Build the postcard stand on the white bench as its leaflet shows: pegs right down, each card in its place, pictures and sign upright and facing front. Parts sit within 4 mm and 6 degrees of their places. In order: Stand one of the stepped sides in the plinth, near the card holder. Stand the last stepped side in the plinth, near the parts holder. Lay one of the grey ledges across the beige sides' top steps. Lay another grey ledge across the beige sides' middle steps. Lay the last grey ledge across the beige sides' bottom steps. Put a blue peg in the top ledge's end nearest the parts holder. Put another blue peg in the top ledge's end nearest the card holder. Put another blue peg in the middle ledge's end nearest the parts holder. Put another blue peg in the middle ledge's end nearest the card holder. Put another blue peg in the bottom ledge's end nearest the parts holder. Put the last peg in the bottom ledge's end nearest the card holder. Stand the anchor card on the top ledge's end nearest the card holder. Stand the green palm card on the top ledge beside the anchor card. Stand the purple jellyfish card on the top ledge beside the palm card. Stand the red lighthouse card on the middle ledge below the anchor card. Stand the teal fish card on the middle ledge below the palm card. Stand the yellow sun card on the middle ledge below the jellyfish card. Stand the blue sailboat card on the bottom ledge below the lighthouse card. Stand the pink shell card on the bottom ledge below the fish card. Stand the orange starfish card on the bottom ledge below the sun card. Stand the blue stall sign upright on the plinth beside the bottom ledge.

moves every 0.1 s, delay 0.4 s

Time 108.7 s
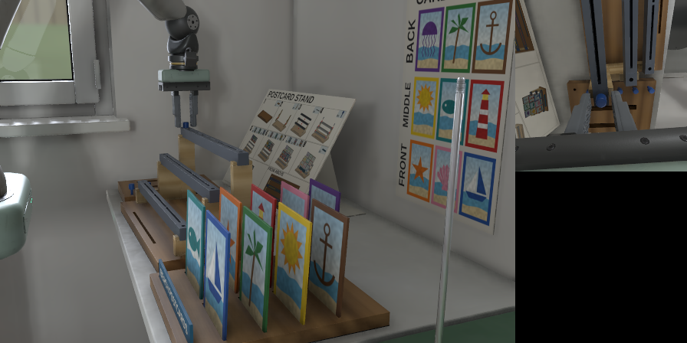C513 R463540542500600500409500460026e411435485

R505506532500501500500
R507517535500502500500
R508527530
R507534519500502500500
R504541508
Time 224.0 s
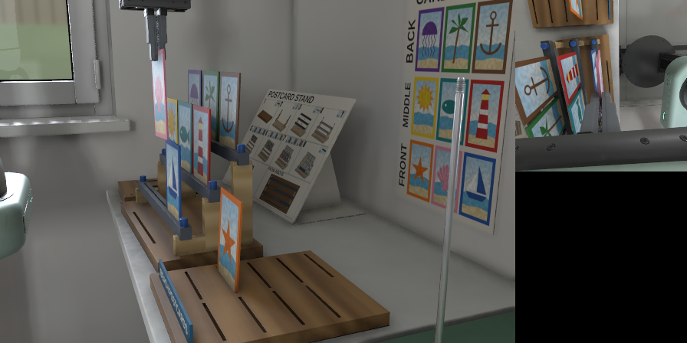C513 R460504473502600493408499461002e372425462

R503543527
R506540520500500500500
R506532511
R504520504
hold
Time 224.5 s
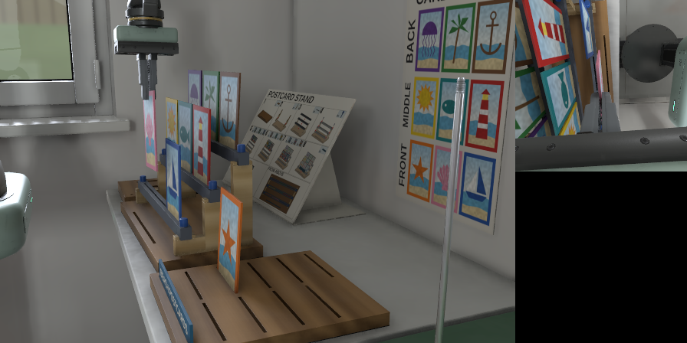C513 R454525492501600492409498460002e380425464

R500501500
hold
hold
R500501500
R500503500499500500500
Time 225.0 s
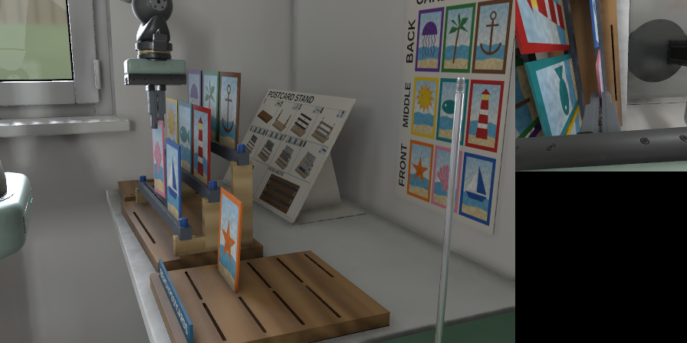C513 R456534495502600492408498460002e388426466

R500505500
R500505500
R499505501
R499504502
R499503502
R500503499502500500500
